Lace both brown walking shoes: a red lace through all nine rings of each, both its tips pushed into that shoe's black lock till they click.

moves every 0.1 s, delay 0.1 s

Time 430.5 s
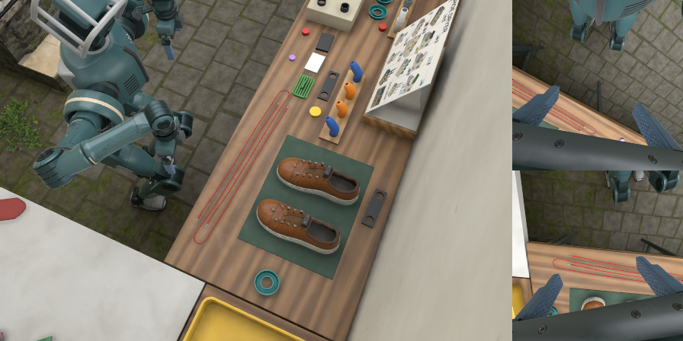C566 R436789394500600500506500600110e369748362 L428771487500600499507501600110e419731560

hold
R500498500 L500498500
R500493500e500493500 L500493500e500493500
R500485500e500485500 L500486500e500485500
R500479500e500479500 L500479500e500479500
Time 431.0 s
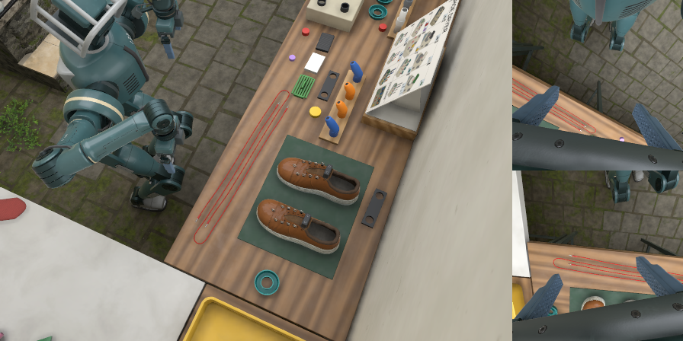C566 R436785394500600500506500600110e369744363 L428768487500600499507501600110e419728560

R500474500e500477501 L500474500e500478499
R500475500e500477501 L500475500e500478499
R500477500e500478501 L500477500e499478499
R500479500e500479500 L500479500e500479500
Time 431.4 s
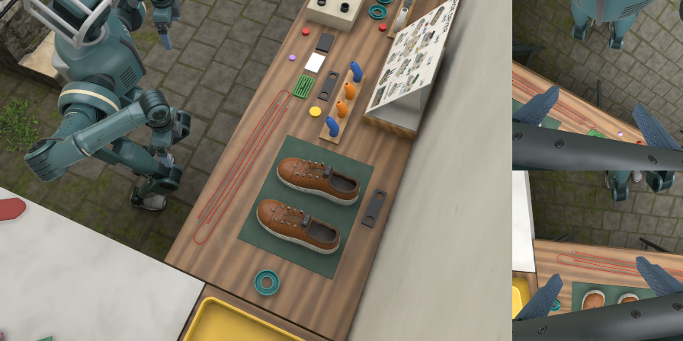C566 R436773394500600500506500600110e369735363 L428756487500600499507501600110e419719560

R500480500e500479500 L500480500e500479500
R500480500e500479500 L500479500e500479500
R500480500e500480500 L500480500e500479500
R500479500e500480500 L500480500e500480500
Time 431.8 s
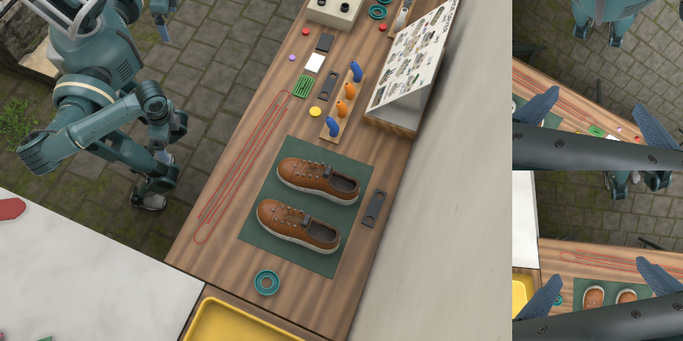C566 R436765394500600500506500600110e369726363 L428747487500600499507500600110e419710560

R500481500e500480500 L500480500e500480500
R500482500e500480500 L500481500e501480500
R500485500e500482498 L500485500e501480501
R500492500e500489498 L500492500e501487501
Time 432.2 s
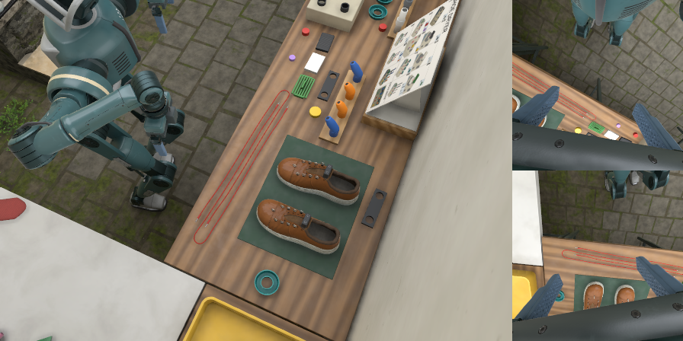C566 R436757394500600500506500600110e369717363 L428740487500600499507501600110e419701560

R500498500
hold
hold
hold
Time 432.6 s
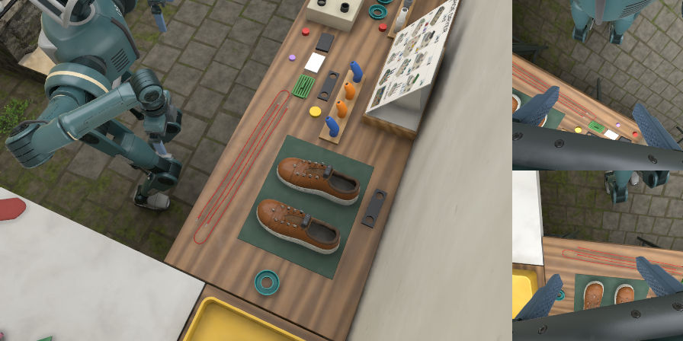C566 R436757394500600500506500600110e369716362 L428740487500600499507501600110e420700560

hold
B503498497
B511494491
B522487482
B532481472
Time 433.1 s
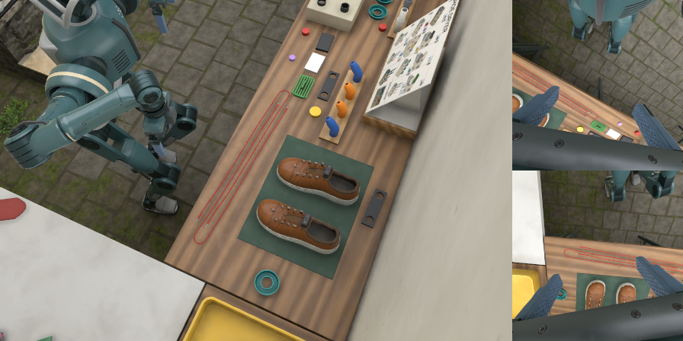C566 R438757388500600500510500600110e370716359 L434740480501600499511501599110e426700556

B541475464
B547470458
B552467455
B554466453
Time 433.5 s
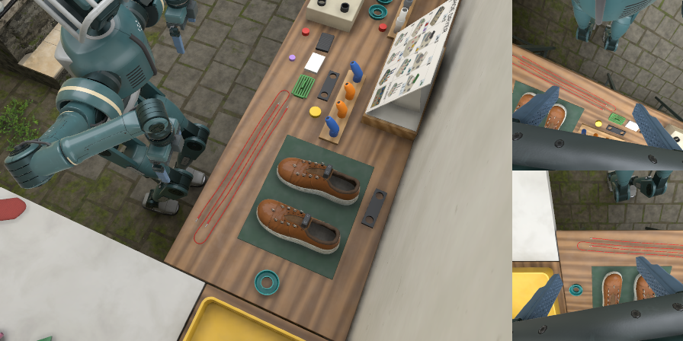C566 R444757363500600500522500597110e373716345 L452740455500600499523501597110e452700533

B555466452
B552467453
B548470457
B542474463
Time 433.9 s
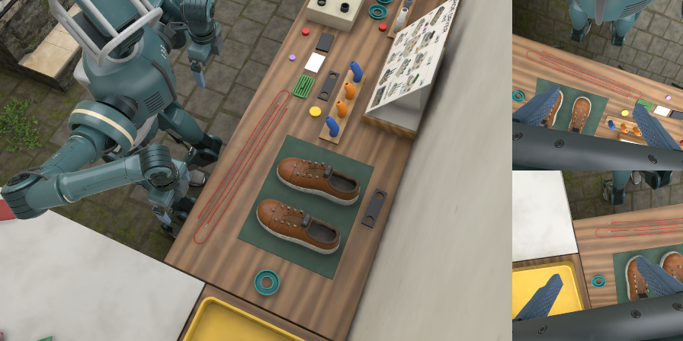C566 R448758339500600500534500594110e375716328 L467740430500600500535500594110e479700503

B534479470
B525485478
B514491487
hold
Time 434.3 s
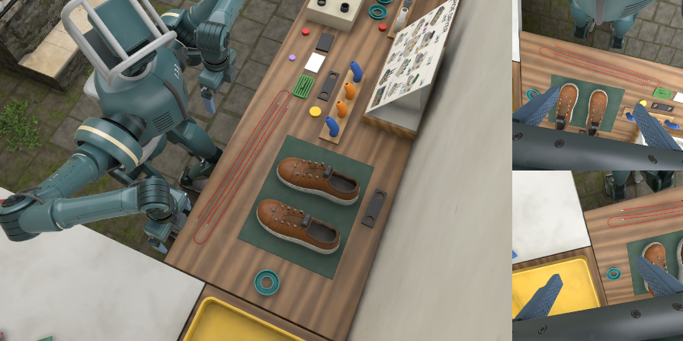C566 R448758324499600500541500591110e375716319 L474740413500600500542500591110e491700486

hold
hold
hold
hold
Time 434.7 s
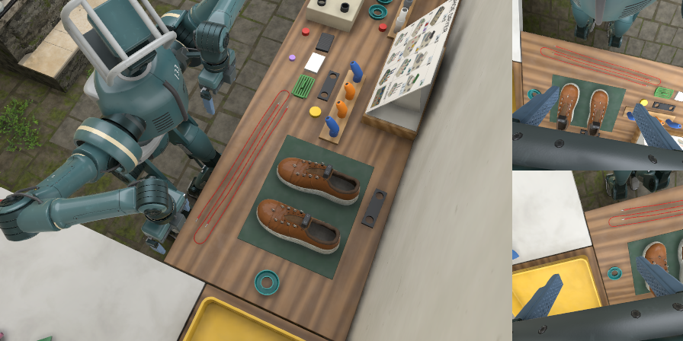C566 R448757325500600500541500591110e374716319 L473740415500600499541501591110e491700487

hold
hold
hold
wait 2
R498501498500502500500
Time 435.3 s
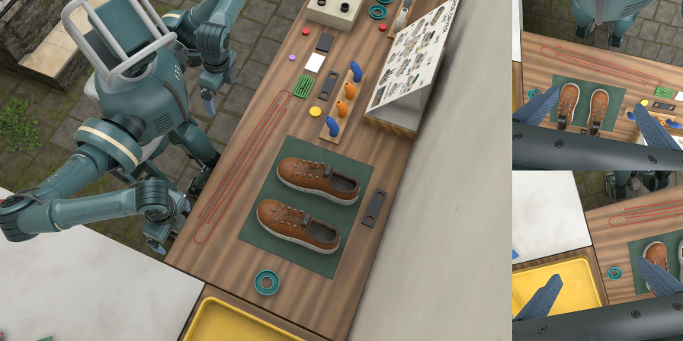C566 R448757325500600500541500591110e374716319 L473740414500600499542501591110e491700486

R497503496500505499500
R495505494501508499500
R493506492501510499500e490506499
R491508490502513499500e488507500
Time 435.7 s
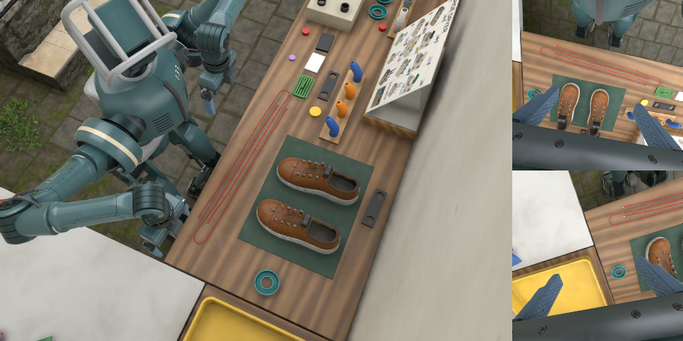C566 R446759323501600501550499586110e372719318 L473740414500600499542501591110e491700486

R490511489502515499500e487510499
R490514489502517499500e486514497
R489516489503519498500e485518496
R489518490504520498500e485520496
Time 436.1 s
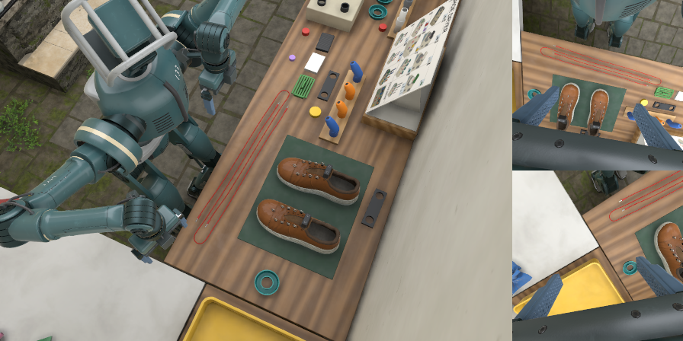C566 R441765318504600504570494571110e365725317 L473740414500600499542501591110e491700486

R490521492505521499500e486522496
R493524494506522499500e488524495
R495527497507522500500e490526494
R498529501507522500500e493527494
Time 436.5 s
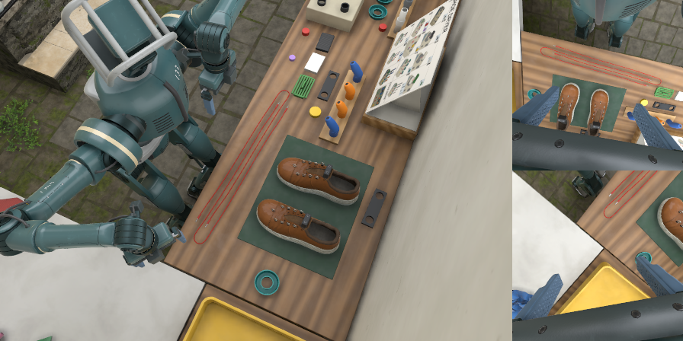C566 R438777315508599512591487540110e360735315 L473740414500600499542501591110e491700486

R501530505507521501500e497529493
R504530509507520502500e501530492
R508530512508519502500e506531491
R512529517508518502500e509530491
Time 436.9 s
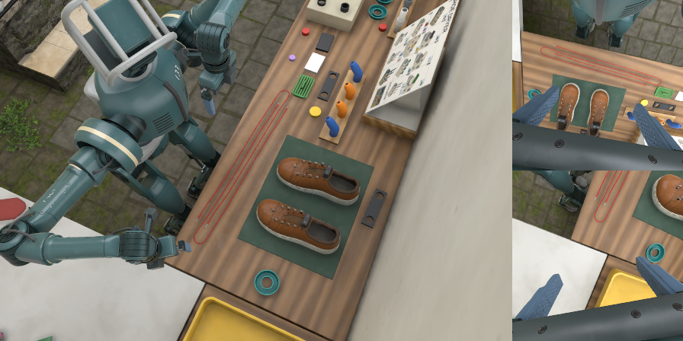C566 R440790320511597521599487510110e360748311 L473740414500600499542501591110e491700486

R515527521507516503500e514526490
R516526524506514504500e518524491
R518523526504513505500e521523491
R518521528503513505500e524518491 Le501499500
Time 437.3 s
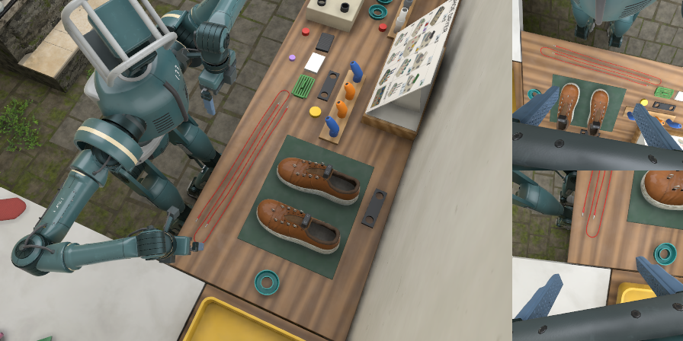C566 R447799329510596525599492491110e368759307 L473740414500600499542500591110e491700486

R518518529502511505500e525512492 Le501501500
R517515530501511505500e528508492
R515513529499510505500e528505493
R512512526497509505500e527501494
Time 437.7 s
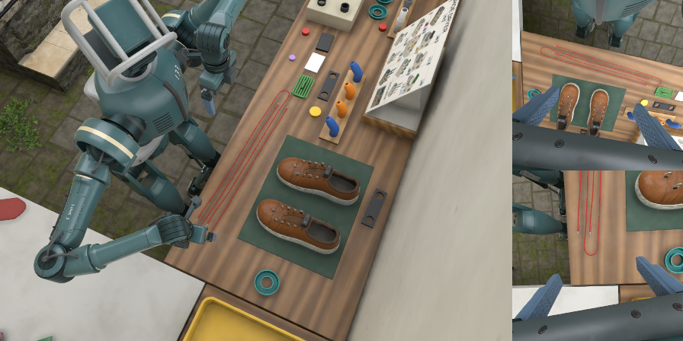C566 R454806342507597525597500475110e379763304 L473740414500600499541501591110e491700486

R510510524496508504500e528498496
R508509522496507504500e527495497
R506508519495507504500e525492498 Le500500499
R505507515494507503500e523490498
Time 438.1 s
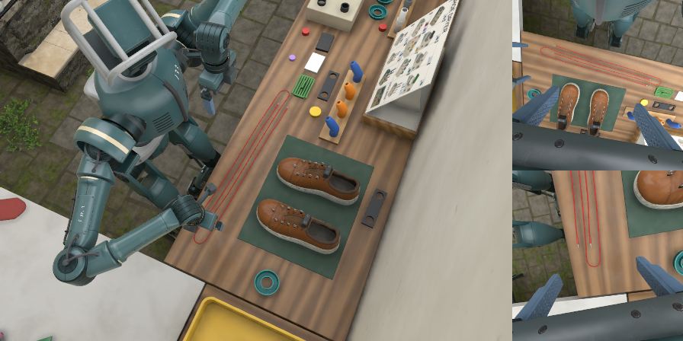C566 R457810351503598518593504464110e391761303 L473740414500600499542500591110e491700486

R503506512494506502500e521489499
R501505509494506502500e518487501 Le501499500
R500504506494505502500e515487501
R500503504494505501500e514490502
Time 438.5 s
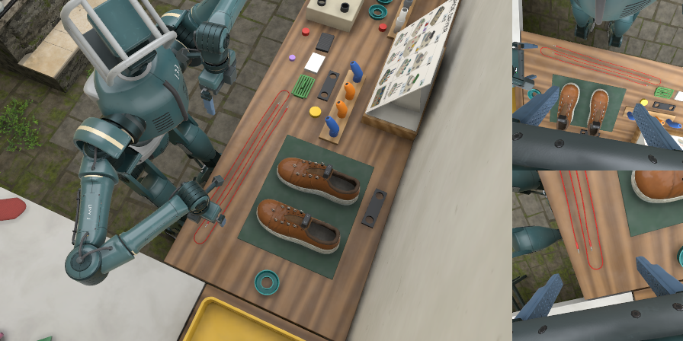C566 R458813355501600508589503455110e399756303 L473740414500600499541500591110e491700486

R500503503495504501500e512490502
R500502502496503500500
R499502501496503500500e506492501
hold
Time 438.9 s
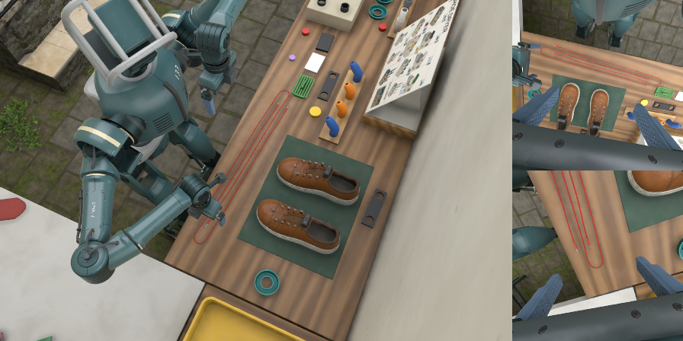C566 R458814356500600501587500450110e403752304 L473740414500600499542501591110e491700486

R500500500499501500500
hold
hold
R499500501500500500460 L511512504497493500460
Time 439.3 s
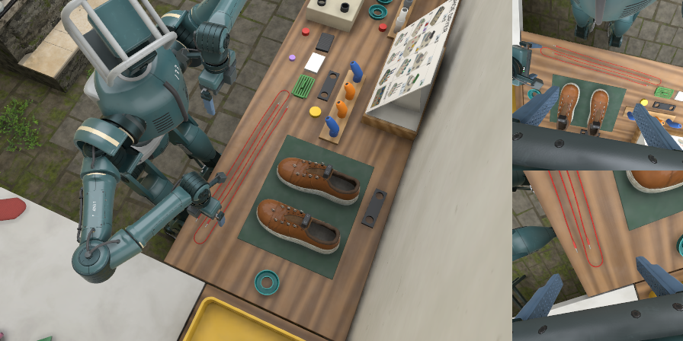C566 R458814356500600500586500450110e404752304 L474740414500600499541501591110e491700486

R497500501500499500460 L522523507493486500460
R497500502500499500460 L527528510492483500460e509513530
R497501502500499500460 L526528510492483501460e507513529
R496501501500499500460 L525527509492483501460
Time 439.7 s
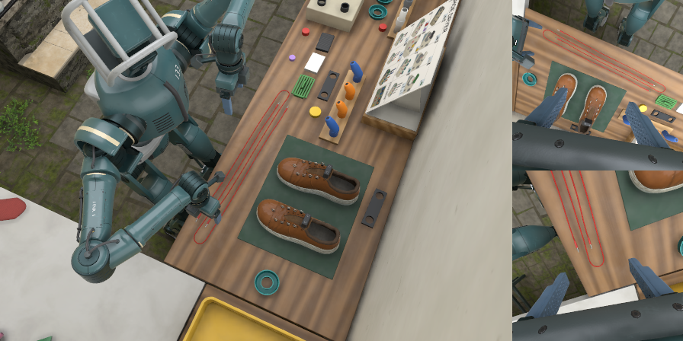C566 R456814357500600500587500451076e403752304 L485752418501599487517512598074e495705498

R496501501500499500460 L526528509492483501460
R496501501500499500460 L527528509492483502460
R496501502500499500460 L526528509492484503460
R496501502500499501460 L525528509492484503460
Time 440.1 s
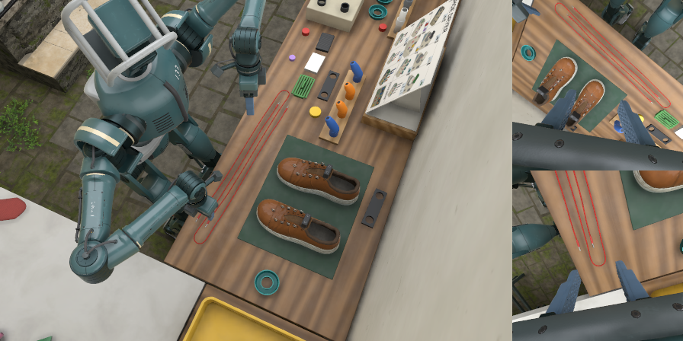C566 R455814357500600500588500452040e402752304 L496764422502597476492524597049e499714509

R496501502 L525528509492484503460e502518524
R496502502 L525528508492484504468
R496502501 L525528508492484504500
R496503501500499500500 L525529509492484505500
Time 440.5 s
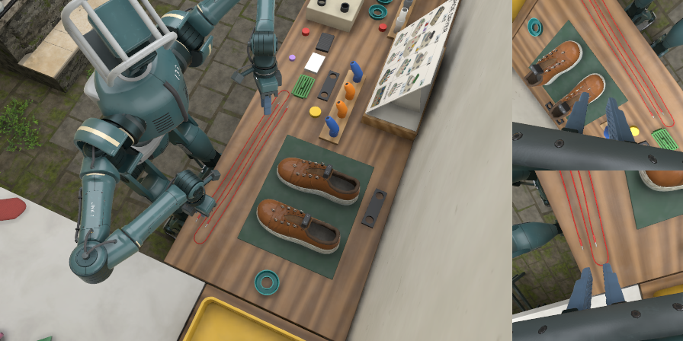C566 R453815358500600500588500452014e402753304 L506775425503594466470533589018e500723519

R496503502 L525528509492484505500
R496503502 L525528509491484506500
R496503501500499500500 L525528509491485506500
R496504501 L524528509492485506500e498520514
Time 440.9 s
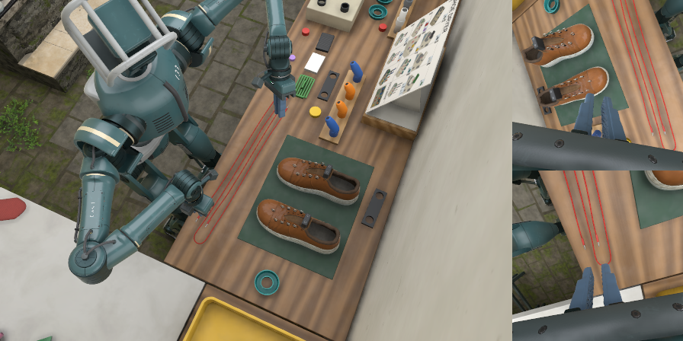C566 R451816359500600500589500454014e401753303 L517787429504589455447540575013e501734527

R496505502500499500500 L523527507493486506500e498516512
R495505502 L521525507493487506500e498516510
R496505502 L520523507493488506500e498516509
R496506502500499501500 L518521506493490506500e499515507
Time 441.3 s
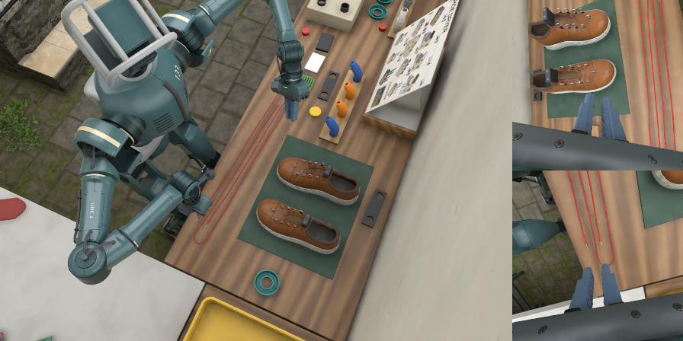C566 R449819360500600500589500455014e400755303 L527799432505583445428541556013e500741532

R496507501 L517520505494491506500
R496507501500499501500 L515517505495492505500
R496507501501500502500 L512515504496492504500
R496507502501500502500 L510512503496494504500
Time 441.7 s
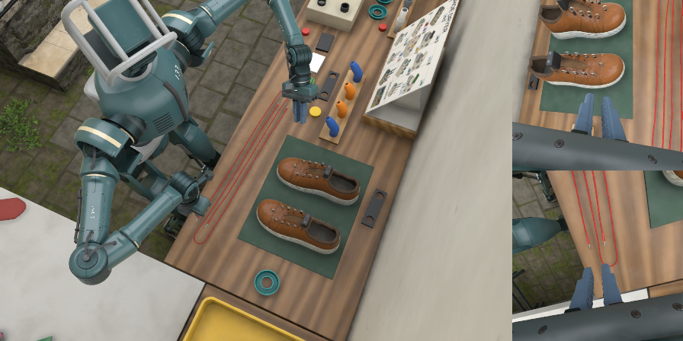C566 R448821360498600501590502456014e400756303 L533806434506580440420540545013e500746534

R496508502 L510510503497495503500
R496508502500499501500 L508508503497496503500
R497508501 L505507502498497502500
R497509501501500501500 L503504501499498501500
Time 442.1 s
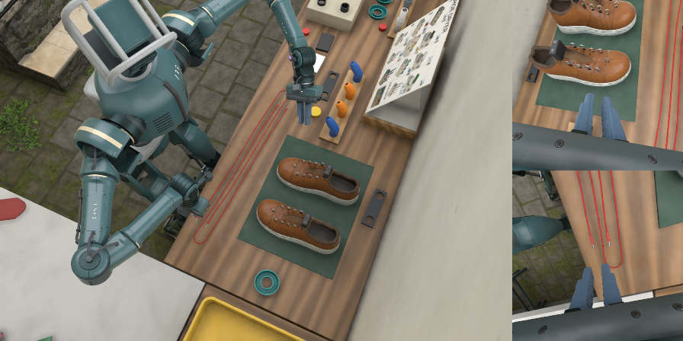C566 R446825361496600501590504456014e401757303 L536810435506578437416538538013e500748534

R497512501 L501502500
R497519501500500500500e501504499
R497527501499500498500
R498533501498500497500
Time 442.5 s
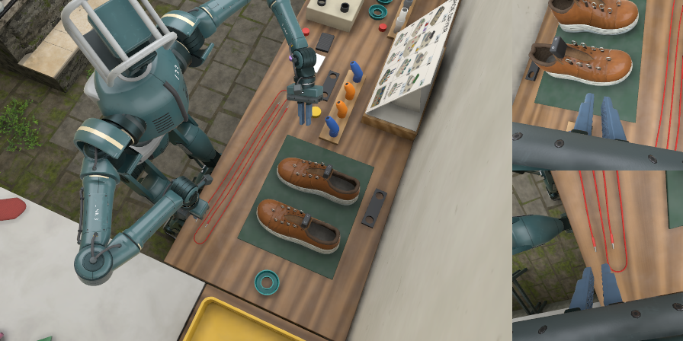C566 R445833361496600501590504456014e401760303 L537810435506578437415537538013e500749534

R497535501498500496500
R498523501
hold
hold
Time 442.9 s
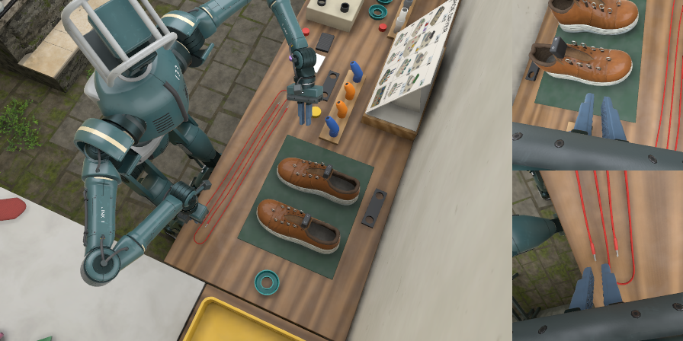C566 R444843362500600500590500456014e403765304 L536810435506578437415538538013e500749534

R500500500
R500501500
R499507501500501500500
R499512502500502500500
R499514502501502500500
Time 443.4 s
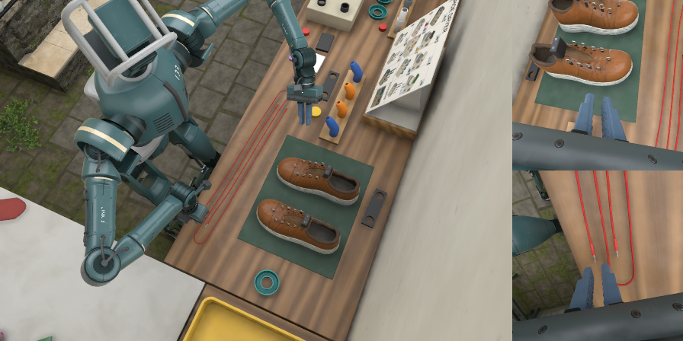C566 R444845362500600500589500455014e403766304 L536810435506578437415538538013e500749534

R499513501500502500500
R499512501500501500500
R500510500
R500508500
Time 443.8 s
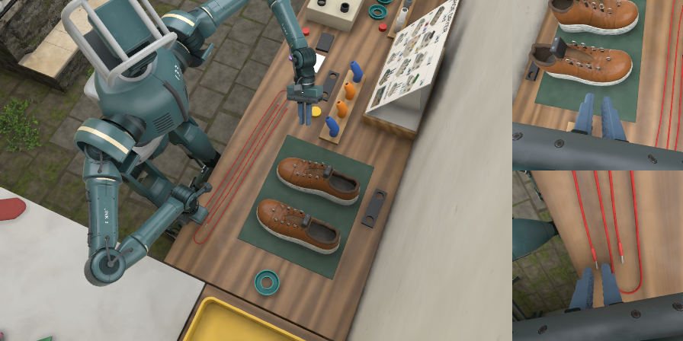C566 R443851363500600500589500453014e404769304 L536810435506578437415538538013e500749534

R500506500
R500504500
hold
hold
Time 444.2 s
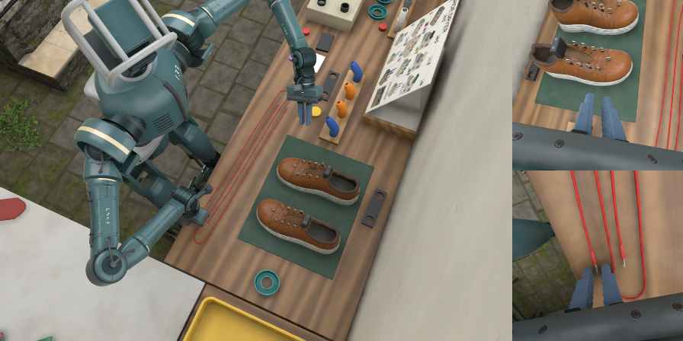C566 R443852363500600500588500453014e405769304 L536810435506578437415538538013e500749534

R500500500500500500487
hold
hold
hold
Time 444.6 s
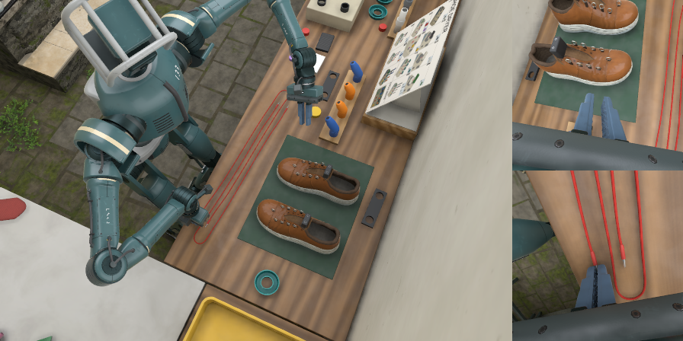C566 R443852363500600500588500453002e405769304 L536810435506578437415538538013e500749534

L501500500
hold
L500500500
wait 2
R500491500e498493498
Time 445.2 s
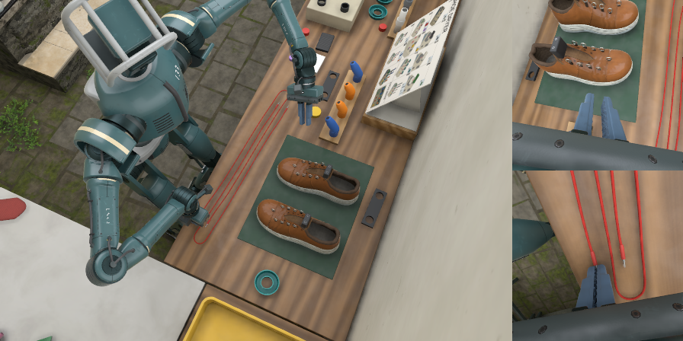C566 R443852363500600500588500453002e405769304 L537810435506578437415538538013e500749534

R501480501e499489499
R503471507500500501500e505487499
R506466515e518487503
R511462525499499502500
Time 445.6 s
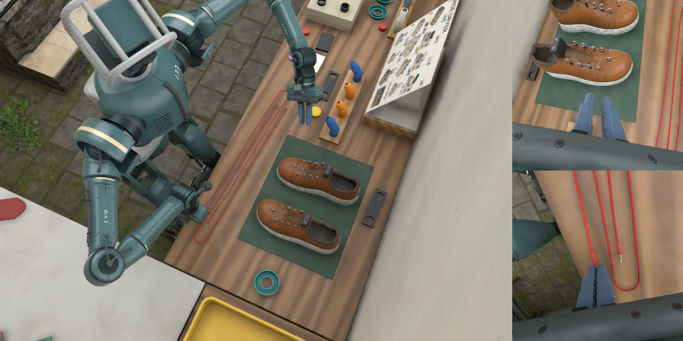C566 R445841366499600500588501453002e407764304 L537810435506578437415538538013e500749534

R515462534498499503500
R518466540498499503500
R520471543499499502500
R520479546499499502500e560489536
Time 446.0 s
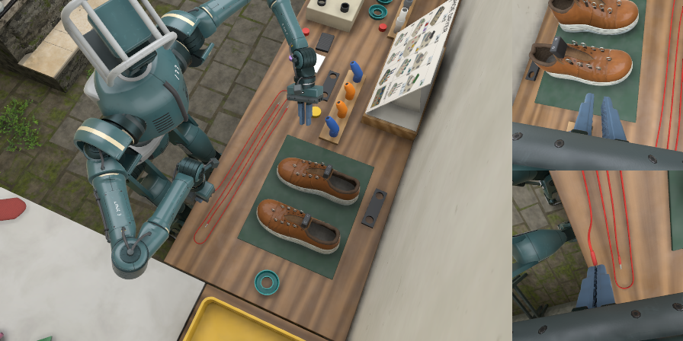C566 R452826382496600497589503455002e431759313 L537810435506578437415538538013e500748534

R520485549e558490541 Le500500499
R521489550499499501500 L500500500499500501500
R523491549499499502500
R526492544499500502500
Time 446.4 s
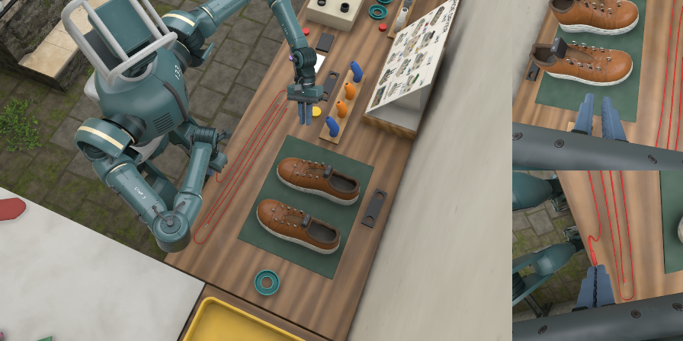C566 R460821400494600495590503456002e454755332 L537810435506577437415537538013e500749534

R530490536499500502500 L501499501
R537487525499499502500 L503499506
R545485516 L505499511
R551485510499499501500 L506499514
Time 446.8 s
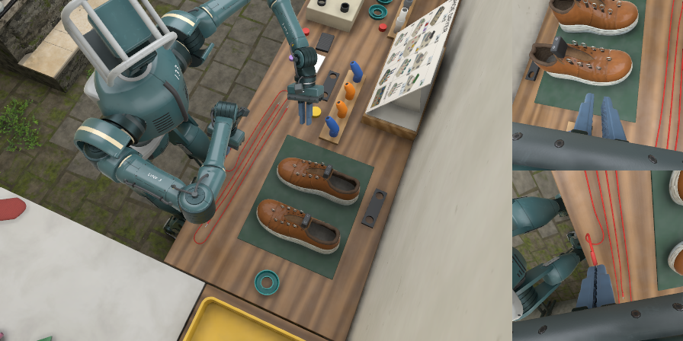C566 R477816415490599493590506456002e463754346 L538810437506577437415537538013e499749536

R553487506499499502500 L505499513
R554492500499499502500 L501500505499500499500
R554498495499499501500 L494501494496499498500
R552504489498499501500 L483505476492499496500
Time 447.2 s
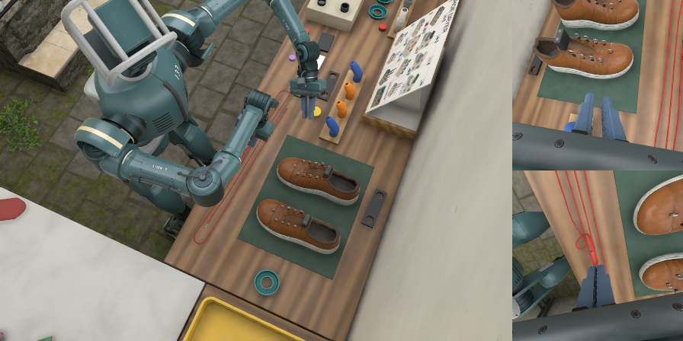C566 R500812415486599491590509457002e467753357 L538810439507575435416540536013e497751538

R547508485498499501500 L474508462488499495500
R539511485499499501500 L473509461488499495500e510507490
R531512487 L476509465489499496500e511510489
R523513490499500500500 L480510473491500497500e509515491
